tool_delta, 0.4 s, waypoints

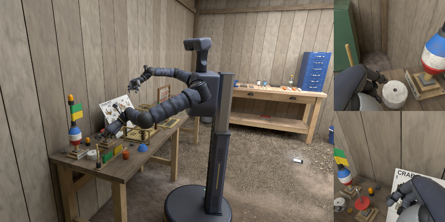R -252 294 1481, -11 77 -63, -99 0 17, 22, tips 15 21 125, 15 73 126, 6 44 74, -10 40 66, -22 39 60. L -396 537 1187, -58 79 21, 32 -1 95, 65, tips 15 7 124, 15 -101 125, 6 -44 74, -10 -41 66, -22 -39 59. Base. Camera 1428, 1 29 96, 100 -2 0

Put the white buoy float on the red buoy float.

R500500500500500500499t500500500i500500500m500500500r500500500l500500500 L470431536509506491501t500500500i500500500m500500500r500501500l501500500 B500500500
